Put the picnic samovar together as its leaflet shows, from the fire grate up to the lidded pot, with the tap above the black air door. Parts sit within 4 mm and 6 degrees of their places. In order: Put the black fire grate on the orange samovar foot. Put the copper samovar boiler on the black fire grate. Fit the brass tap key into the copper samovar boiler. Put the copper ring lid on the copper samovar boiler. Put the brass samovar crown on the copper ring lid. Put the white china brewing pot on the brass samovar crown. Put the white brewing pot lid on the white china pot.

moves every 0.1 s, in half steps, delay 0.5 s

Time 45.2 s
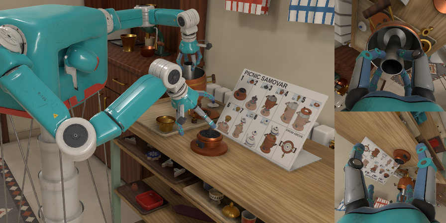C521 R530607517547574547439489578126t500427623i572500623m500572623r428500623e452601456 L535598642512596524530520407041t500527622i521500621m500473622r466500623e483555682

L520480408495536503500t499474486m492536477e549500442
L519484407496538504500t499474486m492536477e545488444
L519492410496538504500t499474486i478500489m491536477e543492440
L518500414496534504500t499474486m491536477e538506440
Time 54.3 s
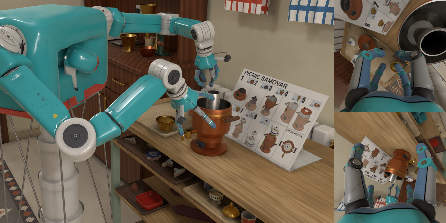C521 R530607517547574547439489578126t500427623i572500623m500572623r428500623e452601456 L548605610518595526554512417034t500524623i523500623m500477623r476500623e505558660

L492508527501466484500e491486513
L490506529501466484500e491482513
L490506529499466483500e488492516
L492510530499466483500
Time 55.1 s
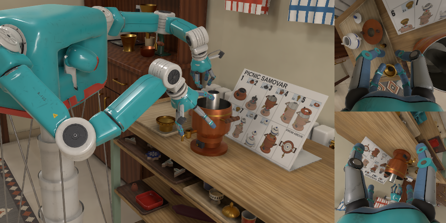C521 R530607517547574547439489578126t500427623i572500623m500572623r428500623e452600456 L545610622521590537590497456034t500524623i524500623m500477623r476500623e500557666

L492516530500466482500
L492518530500466482500
L492524530500466482500
L492532530499466483500
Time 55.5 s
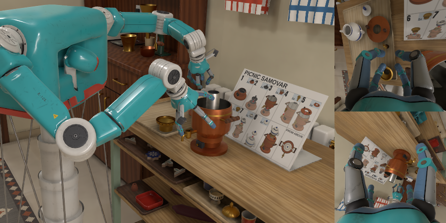C521 R530607517548574547439489578126t500427623i572500623m500572623r428500623e452601456 L544612628522588543597486480034t500524623i524500623m500477623r476500623e498558669

L493544529499468483500
L493556526501470484500
L494564522501476487500
L495566517500484492500
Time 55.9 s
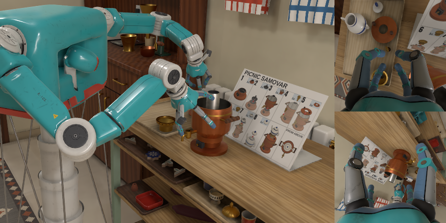C521 R530607517548574547439489578126t500427623i572500623m500572623r428500623e452601456 L543616634522585547597474502034t500524623i524500623m500477623r476500623e496560671

L496562513500492494500
L498554509500496497500
L497536503
L499516501
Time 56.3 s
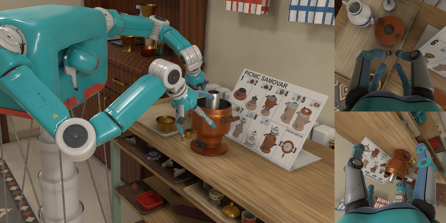C521 R530607517548574547439489578126t500427623i572500623m500572623r428500623e452601456 L541628641520582553589462525034t500524623i524500623m500477623r476500623e494567672

hold
hold
hold
hold
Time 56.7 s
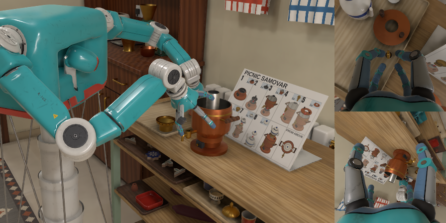C521 R530607517547574547439489578126t500427623i572500623m500572623r428500623e452601456 L541640643520582554587460529034t500524623i524500623m500477623r476500623e493573671

hold
L500498500
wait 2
L499500501
L496516507500496500500
L495536514500494500500
L495546517499496499500
L497548516499496499500
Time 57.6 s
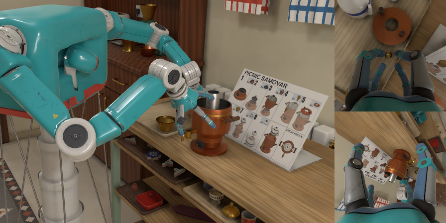C521 R530607517548574547439489578126t500427623i572500623m500572623r428500623e452601456 L541641643520582554587460529034t500524623i524500623m500477623r476500623e493573671

L498544511
L500538508
L500522506
hold
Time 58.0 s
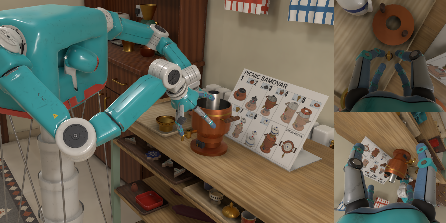C521 R530607517547574547439489578126t500427623i572500623m500572623r428500623e452601456 L541647645519582554586460531034t500524623i524500623m500477623r476500623e492576671

hold
Lt500496500i497500500m500504500r503500500
Lt500488500i489500500m500512500r511500500
Lt500488500m500512500r511500500
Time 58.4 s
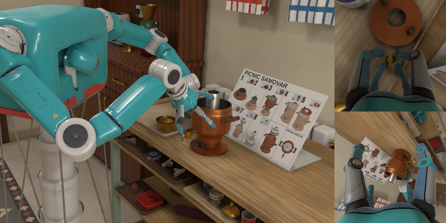C521 R530607517547574547439489578126t500427623i572500623m500572623r428500623e452601456 L541656647518582554586460532034t500524623i524500623m500477623r476500623e491580669

Li489500500r511500500
Lt500496498i493500497m500508496r507500497
Lt500491494i487500492m500515491r513500492
Lt500485491i481500487m500521486r520500487
Lm500520487
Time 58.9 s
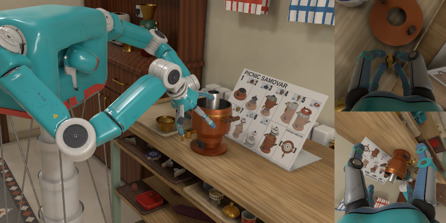C521 R530607517548574547439489578126t500427623i572500623m500572623r428500623e452601456 L541656647518582554586460532020t500516623i518500623m500483624r482500623e491580670

L499494499m500519488
L500484500t500492496i489500494m500513493r512500494
L499474501t500492495
L499470501t500491495
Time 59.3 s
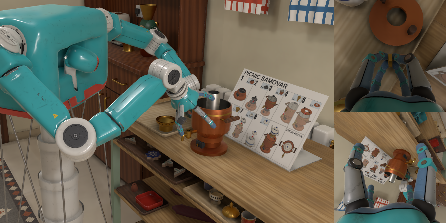C521 R530607517548574547439489578126t500427623i572500623m500572623r428500623e452601456 L541656647518582554586460532010t500512622i512500622m500489622r488500622e491580670

L499472499r512500493
L500480500
hold
hold
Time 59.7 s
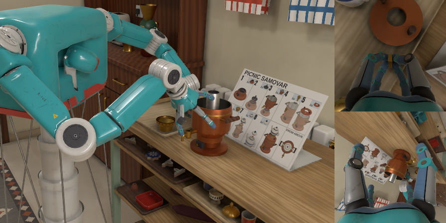C521 R530607517547574547439489578126t500427623i572500623m500572623r428500623e452601456 L541654647518582554586460532009t500511622i512500622m500489622r488500622e491579670

hold
hold
L497472500e504480504
L497444500
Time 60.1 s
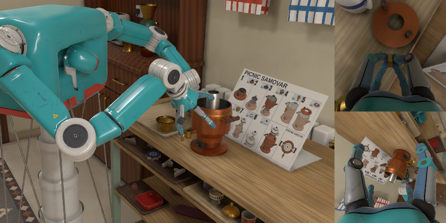C521 R530607517548574547439489578126t500427623i572500623m500572623r428500623e452601456 L541650647518582554586460532009t500511622i512500622m500489622r488500622e491577671

L499416501t500490494i488501493m500514492r513501492
L499400501t500491495i489501494m500513493r512501493
L501390501i489501494r512501494
L501388501503500500500i489501494r512501494
L501386499503504500500
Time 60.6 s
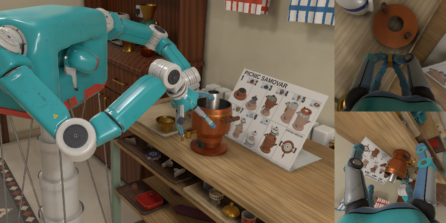C521 R530607517547574547439489578126t500427623i572500623m500572623r428500623e452601456 L541644647518582554586460532009t500511622i512500622m500489622r488500622e492573672

L502390491500508500500
L507394480500516500500
L512404465501526501500
L516426458501532501500
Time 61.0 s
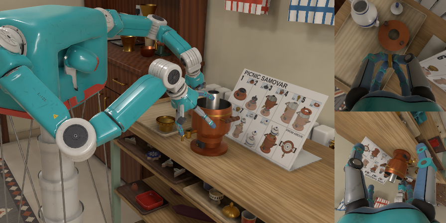C521 R530607517548574547439489578126t500427623i572500623m500572623r428500623e452601456 L541625647519582554586459532009t500511622i512500622m500489622r488500622e491564675

L517448454500536500500
L517466454500538500500i489501494r512501493
L517476451500538500500
L517486451499538499500i489501494r512501493
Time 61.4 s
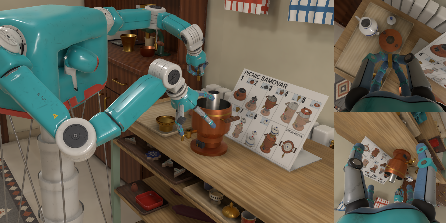C521 R530607517548574547439489578126t500427623i572500623m500572623r428500623e452601456 L543600643525582552589459521009t500511622i512500622m500489622r488500622e491552676

L516492452499538499500i489501494r512501493
L514494454500538500500i489501494r512501493
L513496453500538500500i489501494r512501493
L510498453499538499500i489501494r512501493
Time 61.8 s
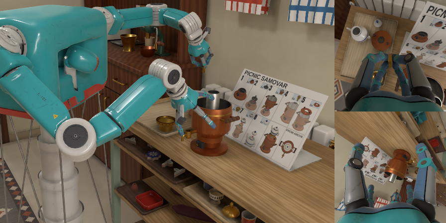C521 R530607517548574547439489578126t500427623i572500623m500572623r428500623e452601456 L547592632538582543591460496009t500511622i512500622m500489622r488500622e494550673

L506498454499538499500i489502494r512502493
L500496457500538500500i489502494r512502493
L498496458500538500500i489502494r512502494
L495498458500538500500i489502494r512502494e500496503
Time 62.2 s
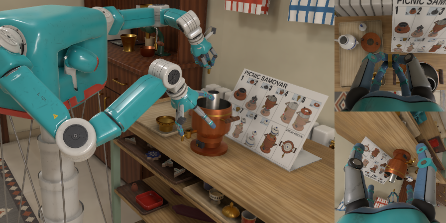C521 R530607517548574547439489578126t500427623i572500623m500572623r428500623e452601456 L551591622548582531587460471009t500511622i512500622m500489622r488500622e496551671

L491498459499538499500i489502494r512502493e496494504
L487496461499538499500i489502494r512502493e496494502
L482496460500538500500i489502494r512502493
L481498461500538500500i489502494r512502493
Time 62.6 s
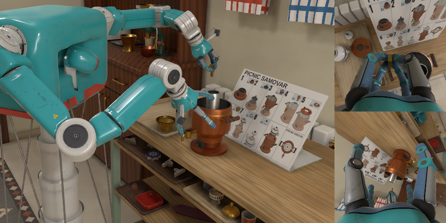C521 R530607517548574547439489578126t500427623i572500623m500572623r428500623e452601456 L552591612555582516575460448009t500511622i512500622m500489622r488500622e497551670

L477498463499538501500i489502494r512502493
L473496465499538501500i489502494r512502493
L468496464500538500500i489502494r512502494
L465498464499538499500i489502494r512502494
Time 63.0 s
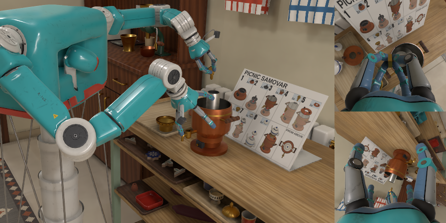C521 R530607517548574547439489578126t500427623i572500623m500572623r428500623e452600456 L550591602558582500557459429009t500511622i512500622m500489622r488500622e497550671

L464498465499538499500i489502494r512502494
L460500467500538500500i489502494r512502493
L460504467500538500500i489502494r512502493
L461512465499538501500i489502494r512502493
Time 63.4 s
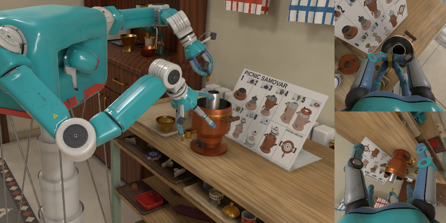C521 R530607517547574547439489578126t500427623i572500623m500572623r428500623e452601456 L545591594555582484535460416009t500511622i512500622m500489622r488500622e496550672

L461522465499536501500t500490495i489502494r512502494
L463534467500536500500i489502494r512502493
L464546471500534500500i489502494r512502493
L470556476499528501500i489502494r512502493
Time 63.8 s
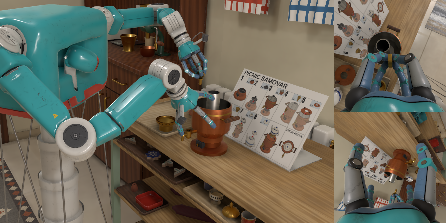C521 R530607517548574547439489578126t500427623i572500623m500572623r428500623e452601456 L537592586549581469509459409009t500511622i512500622m500489622r488500622e495551673

L476562481499520501500i489502494r512502493
L485564487499512499500t500490494i489502494r512502493e501536496
L491566492499508499500i489502494r512502493
L494566497i489502494r512502493
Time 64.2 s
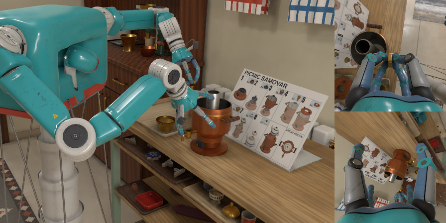C521 R530607517548574547439489578126t500427623i572500623m500572623r428500623e452601456 L529600578539582457486460410009t500511622i512500622m500489622r488500622e495555672

L496566499i489502494m500512494r512502494
L497558500i489502494r512502494
L497546500i489502494r512502493
L499524501i489502494m500513493r512502493
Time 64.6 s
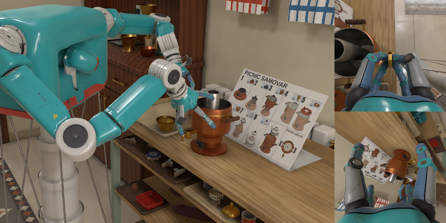C521 R530607517547574547439489578126t500427623i572500623m500572623r428500623e452601456 L526614575534581453476459412009t500511622i512500622m500489622r488500622e495563671

L499506499i489502494r512502493
Li489502494r512502493
Li489502494r512502493
Li489502494r512502493
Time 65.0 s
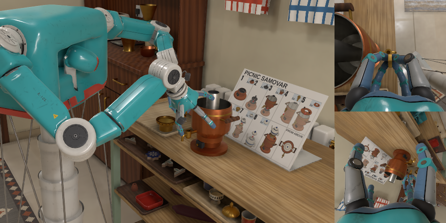C521 R530607517547574547439489578126t500427623i572500623m500572623r428500623e452601456 L525627575533582453475459412009t500511622i512500622m500488622r488500622e494572670

L501498499i489502494r512502493
L504500496501500499500i489502494r512502493
L507502493i489502494r512502493
L507502493501498499500i489502494r511502494
L507502493i489503494r511502494
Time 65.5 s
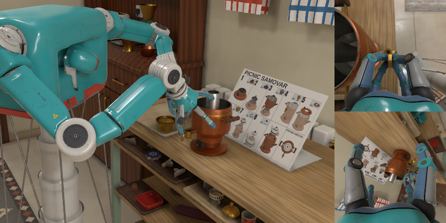C521 R530607517548574547439489578126t500427623i572500623m500572623r428500623e452601456 L525629575533582453475459412009t500511622i512500622m500489622r488500622e494573670

L507500493503500500500i489503494r512503494
L507500493503500500500i489503494r512503494
L507502493i489503494r512503493
L504502493501498499500i489503494r512503493
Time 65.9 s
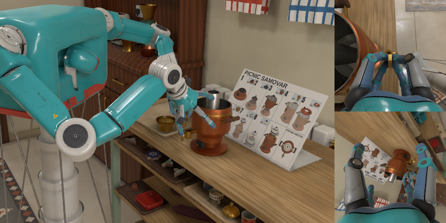C521 R530607517548574547439489578126t500427623i572500623m500572623r428500623e452601456 L527630574534582454475460412009t500511622i512500622m500489622r488500622e495574668

L504502493i489503494r512503493
L505502494i489503494r511503493
L505502494501500499500i489503494r511503493
L504504496i489503494r511503494
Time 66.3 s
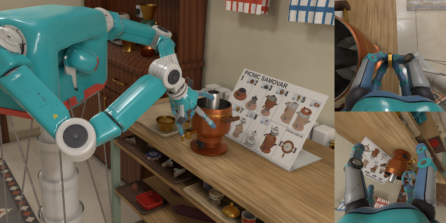C521 R530607517548574547439489578126t500427623i572500623m500572623r428500623e452601456 L529630572534582455476461411009t500511622i512500622m500489622r488500622e497575666

L501506499i489503494r511503494
L499508501i489503494r511503494
L497508500i489503494r511503494
L499510499i489503494r511503494
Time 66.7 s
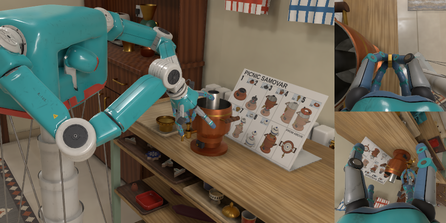C521 R530607517548574547439489578126t500427623i572500623m500572623r428500623e452601456 L530632571535582456476462411009t500511622i512500622m500489622r488500621e498577664

L499510499i489503494r511503494
L497508500i489503494r511503494
L497508500i489503494r511503494
L500508500i489503494r511503494
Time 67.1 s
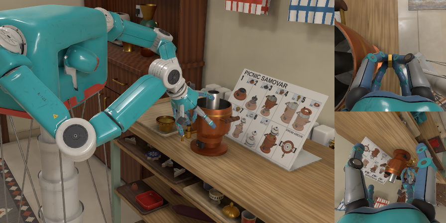C521 R530607517548574547439489578126t500427623i572500623m500572623r428500623e452601456 L530633571535583456476463410009t500511622i512500622m500489622r488500621e498578664

L500508500i489503494r511503494
Li489503494r511503494
Li489503494r511503494
Lt500489493i486503492m500515492r513503493
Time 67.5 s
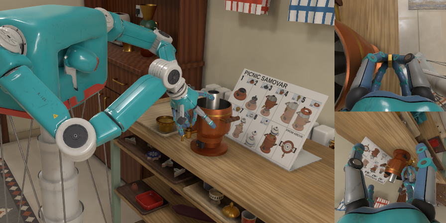C521 R530607517548574547439489578126t500427623i572500623m500572623r428500623e452601456 L530636570535583456476463410009t500511622i512500622m500489622r488500621e497579663

Lt500490494i488503494m500512493r511503494
Lt500492496i491502496m500509495r508502496
Lt500497499i497501499m500503499r503501499
Lt500501500i501500500m500499500r499500500
